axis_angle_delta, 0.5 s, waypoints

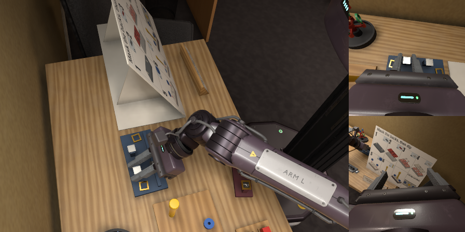R 467 -261 1169, 80 44 -41, 58 -73 36, 110. L 647 235 893, 75 17 -64, 22 -98 0, 25. Base. Camera 626 519 1607, -10 -52 -85, -99 9 7

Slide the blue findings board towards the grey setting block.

right position: 0.0 0.0 0.0; rotation: -0.53 -0.79 -0.31 0.1
left position: -7.2 -1.0 0.0; rotation: -0.35 0.88 0.32 0.1; gripper: 1.9
base: 0.0 0.0 0.0
